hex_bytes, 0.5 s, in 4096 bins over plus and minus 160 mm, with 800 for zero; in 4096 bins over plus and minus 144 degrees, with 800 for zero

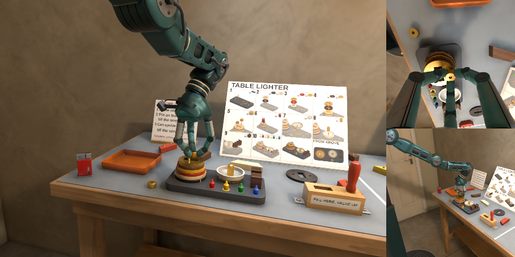R 10 213 622, 5 100 5, 76 -7 65, 16, tips 0 -17 152, 14 8 151, -14 8 151. Base. Camera 300, 1 24 97, 100 -4 0

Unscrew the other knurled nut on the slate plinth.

80180380980184049AFD8800800800800800800800800800800800800
